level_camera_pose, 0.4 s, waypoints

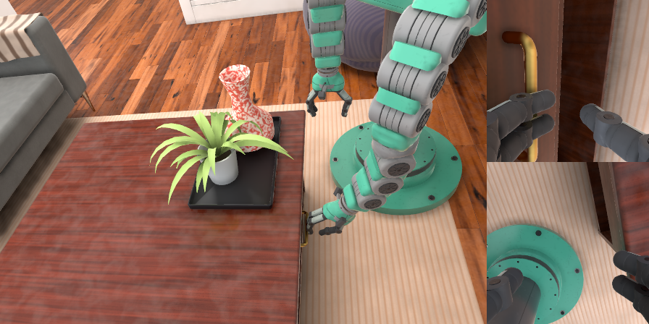R 128 768 923, 0 100 0, -94 0 34, 77, tips 0 -47 145, 12 46 146, -12 46 146. L 42 986 633, -58 81 8, 80 58 -11, 21, tips 0 19 145, 12 -19 147, -12 -19 147. Camera 1035, -14 71 69, 98 19 0
R532692481500600500406500534077t500500500i500500500m500500500 L510746408442581508580558489021t500500500i500500500m500500500

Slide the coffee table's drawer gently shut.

Ri500501500 L506747409442581508580559488031i500487502m500491502
